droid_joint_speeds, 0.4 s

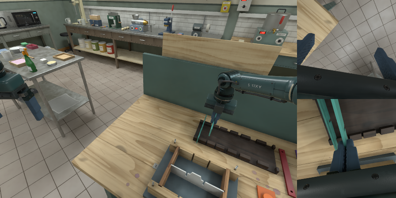R joints 93 34 -116 59 -75 71 52, 589 -298 130, 0 0 -100, -50 -87 0, 3. L joints 133 68 -125 104 -74 92 -149, 421 371 315, 1 0 -100, 0 100 0, 110. Torso joints 510. Base. Head 0 36. Camera 117 0 594, 81 0 -59, 0 -100 0

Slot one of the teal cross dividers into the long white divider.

[0.32, 0.26, -0.07, 0.94, -0.14, 0.01, 0.64, 1.00, 0.00, 0.00, 0.00, 0.00, 0.00, 0.00, 0.00, 0.00, 0.000, 0.000, 0.000, 0.000, 0.00, 0.00]
